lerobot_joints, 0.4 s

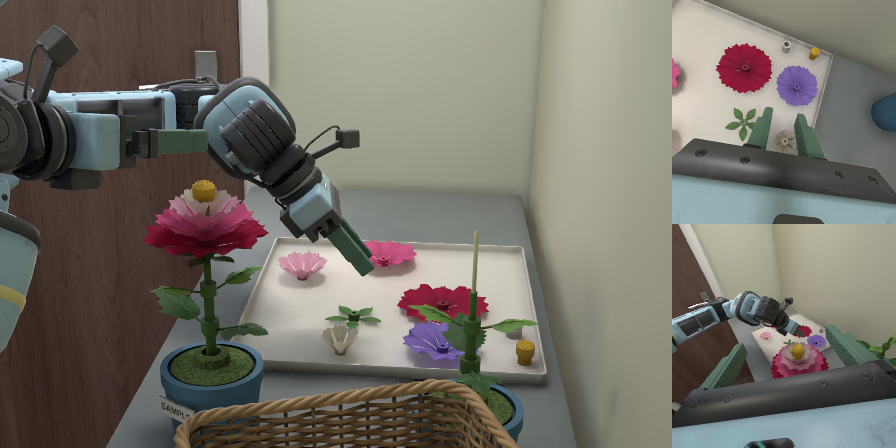R joints 94 35 -30 138 -109 66 21, 418 -35 352, 43 88 -21, 90 -42 10, 110. L joints 112 46 -76 113 -130 89 75, 598 227 126, 61 12 -79, 19 -98 0, 32. Torso joints 362. Camera 741 -951 619, -14 93 -35, 99 15 0
{"right_j1.pos": 94.0, "right_j2.pos": 34.8, "right_j3.pos": -29.8, "right_j4.pos": 137.9, "right_j5.pos": -108.9, "right_j6.pos": 65.6, "right_j7.pos": 21.0, "right_grip.pos": 100, "left_j1.pos": 111.9, "left_j2.pos": 45.8, "left_j3.pos": -76.5, "left_j4.pos": 113.3, "left_j5.pos": -129.7, "left_j6.pos": 89.5, "left_j7.pos": 74.6, "left_grip.pos": 29, "t1.pos": 361.7}

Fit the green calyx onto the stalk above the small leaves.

{"right_j1.pos": 93.7, "right_j2.pos": 34.9, "right_j3.pos": -29.8, "right_j4.pos": 138.0, "right_j5.pos": -109.0, "right_j6.pos": 65.5, "right_j7.pos": 20.9, "right_grip.pos": 100, "left_j1.pos": 106.0, "left_j2.pos": 54.4, "left_j3.pos": -79.7, "left_j4.pos": 118.3, "left_j5.pos": -135.5, "left_j6.pos": 87.6, "left_j7.pos": 82.7, "left_grip.pos": 29, "t1.pos": 362.7}
